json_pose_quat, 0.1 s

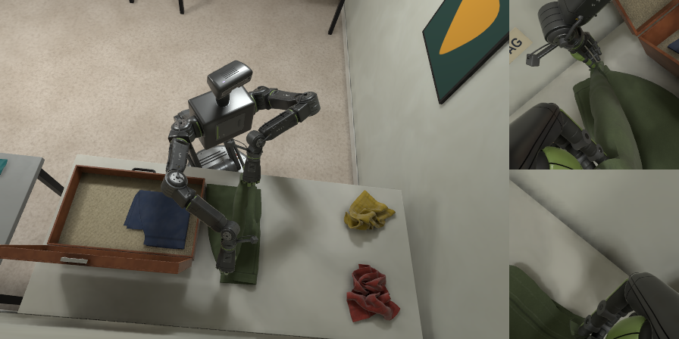R 665 -321 96, 0 -1 -100, 81 -58 0, 0, tips 13 38 125, 22 50 126, 5 51 125, -13 47 122, -28 49 109. L 394 -84 225, -1 0 -100, -81 59 1, 0, tips 14 -36 125, 22 -52 126, 3 -51 126, -12 -47 122, -28 -49 109. Base. Camera 832 -460 1516, -33 31 -90, 52 85 10
{"right": {"position": [0.665, -0.321, 0.096], "rotation": [0.003, 0.890, 0.457, -0.004], "gripper": 0.000, "thumb": [0.013, 0.038, 0.125], "index": [0.022, 0.050, 0.126], "middle": [0.005, 0.051, 0.125], "ring": [-0.013, 0.047, 0.122], "little": [-0.028, 0.049, 0.109]}, "left": {"position": [0.394, -0.084, 0.225], "rotation": [0.004, 0.454, -0.891, -0.004], "gripper": 0.000, "thumb": [0.014, -0.036, 0.125], "index": [0.022, -0.052, 0.126], "middle": [0.003, -0.051, 0.126], "ring": [-0.012, -0.047, 0.122], "little": [-0.028, -0.049, 0.109]}, "base": [0.000, 0.000, 0.000]}

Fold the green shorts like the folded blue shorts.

{"right": {"position": [0.666, -0.321, 0.095], "rotation": [-0.001, 0.890, 0.457, 0.004], "thumb": [0.020, 0.077, 0.105], "index": [0.018, 0.029, 0.116], "middle": [0.005, 0.040, 0.119], "ring": [-0.013, 0.048, 0.122], "little": [-0.028, 0.050, 0.109]}, "left": {"position": [0.394, -0.085, 0.225], "rotation": [0.003, 0.454, -0.891, -0.005], "thumb": [0.020, -0.075, 0.105], "index": [0.019, -0.030, 0.116], "middle": [0.005, -0.040, 0.119], "little": [-0.028, -0.050, 0.109]}}
